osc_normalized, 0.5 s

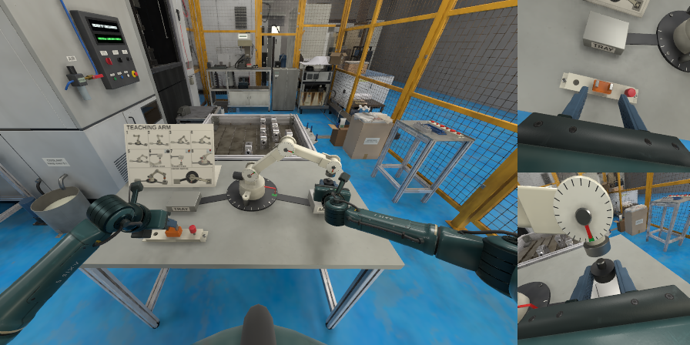R 652 -271 128, 93 -24 -26, -25 -97 1, 37. L 474 302 110, 53 -1 -85, 0 -100 1, 56. Base. Head 0 36. Camera 117 0 571, 81 0 -59, 0 -100 0

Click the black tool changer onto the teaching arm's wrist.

[0.037, -0.005, -0.005, 0.000, 0.000, 0.000, 0.99, 0.000, 0.002, -0.003, 0.000, 0.015, 0.001, -0.01, 0.000, 0.000, 0.000, 0.000, 0.000]
